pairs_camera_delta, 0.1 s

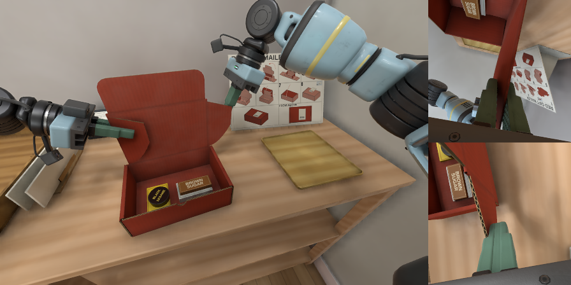R 36 -92 459, -36 80 48, -33 -59 74, 0. L -201 -26 388, 86 13 49, -33 -60 73, 8. Base. Head -14 39. Camera 1259, 0 -78 -63

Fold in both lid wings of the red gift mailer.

R: position x=+1 y=+22 z=-27 rotation rx=-1.0 ry=-1.9 rz=+2.3 grip=+1 | L: position x=+1 y=+2 z=-1 rotation rx=+0.5 ry=-0.7 rz=+0.1 grip=-4
